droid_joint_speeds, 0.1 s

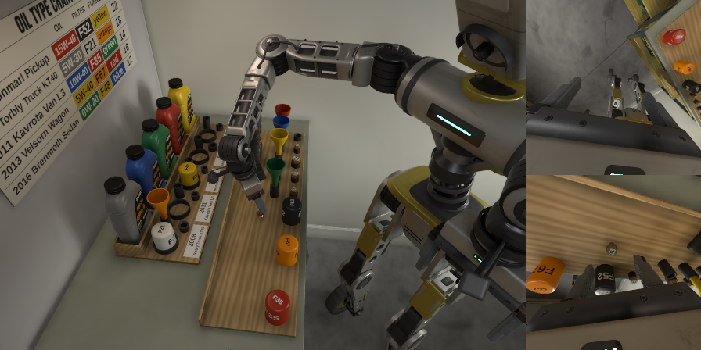R joints 84 58 -110 98 -83 77 48, 371 -295 90, -29 5 -96, -19 -98 1, 69. L joints 107 59 -82 124 -69 104 -112, 333 216 354, 0 0 -100, 0 -100 0, 110. Torso joints 481. Base. Camera 690 278 812, -36 -62 -69, -86 50 0

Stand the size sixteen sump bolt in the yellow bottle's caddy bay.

[-0.06, -0.02, -0.01, -0.03, 0.05, -0.01, -0.08, 0.37, 0.00, 0.00, 0.00, 0.00, 0.00, 0.00, 0.01, 0.00, 0.000, 0.000, 0.000, 0.00]
